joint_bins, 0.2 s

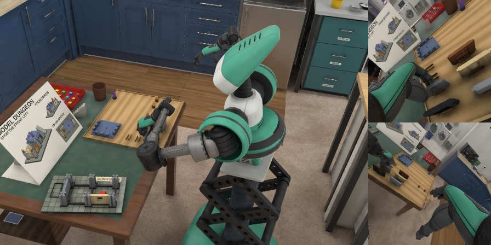R joints 15 55 43 139 82 -113 18, 336 -341 316, 1 0 -100, 98 20 1, 96, tips 15 -12 123, 21 106 124, 4 106 125, -13 107 122, -28 104 102. L joints 73 22 -84 103 29 -91 89, 507 -4 57, 1 1 -100, -98 -19 -1, 5, tips 15 -37 124, 23 -56 125, 7 -57 125, -10 -40 62, -21 -39 56. Torso joints 219. Base. Camera -203 1206 1255, 30 -72 -62, -91 -42 4

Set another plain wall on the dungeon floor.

128 128 128 128 128 128 128 255 128 128 128 128 128 128 128 128 128 128 128 128 128 128 128 128 128 128 128 128 128 128 0 128 128 128 128 128 128 128 128 128 128 128 127 128 128 127 128 128 128 128
